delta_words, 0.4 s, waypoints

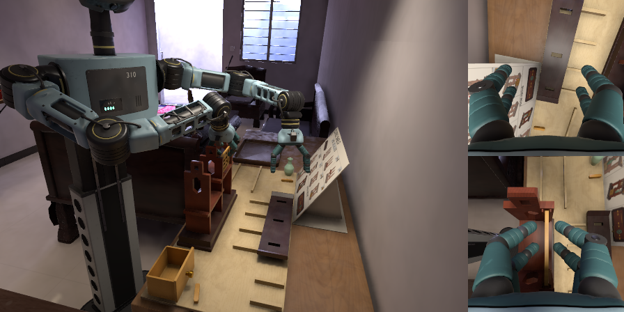R -19 369 943, 12 81 57, 97 1 -23, 24, tips 19 -20 131, 19 20 131, -19 19 131, -19 -19 131. L 201 403 869, 5 97 -24, -100 7 7, 97, tips 19 57 132, 19 -56 132, -19 -56 132, -19 57 132. Base. Camera 628, 1 39 92, 100 -3 0

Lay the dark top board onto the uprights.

R left 25 up 87 near 32 close 2t500501500i500499500m500500500r500500500 L left 24 down 124 near 33 tipaway 13 cw 9 tipleft 1 open 6t500502499i500496499m500496499r500503499 B500500500
